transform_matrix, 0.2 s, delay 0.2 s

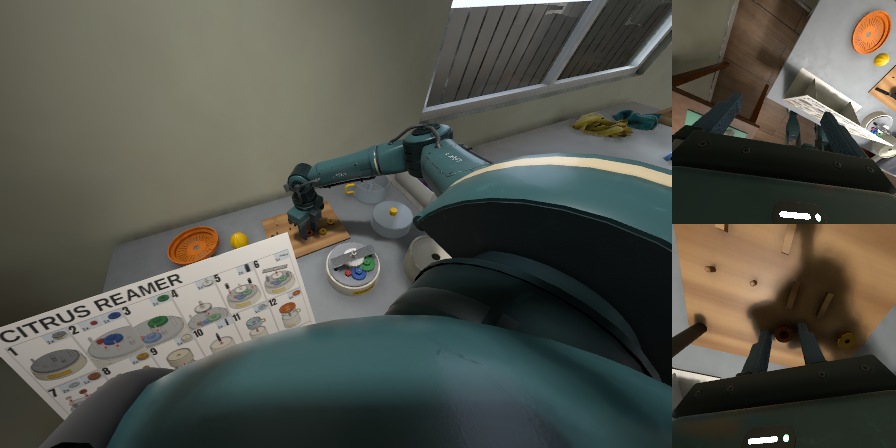R 494 -301 826, 0 1 -100, 23 -97 -1, 38. L 505 314 1252, 0 0 -100, 0 -100 0, 110. Base. Head -42 48. Camera 88 -53 1383, 50 -45 -74, -67 -74 0
right matrix: 0.974 0.227 0.001 0.494 0.227 -0.974 0.012 -0.301 0.003 -0.011 -1.000 0.826; gripper: 0.038
left matrix: 1.000 0.001 -0.001 0.505 0.001 -1.000 -0.001 0.314 -0.001 0.001 -1.000 1.252; gripper: 0.110
base: 0.000 0.000 0.000
head: -0.734 0.838

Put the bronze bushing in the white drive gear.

right matrix: 0.974 0.227 0.001 0.494 0.227 -0.974 0.011 -0.301 0.003 -0.011 -1.000 0.826; gripper: 0.000
left matrix: 1.000 0.001 0.000 0.505 0.001 -1.000 -0.001 0.314 0.000 0.001 -1.000 1.252
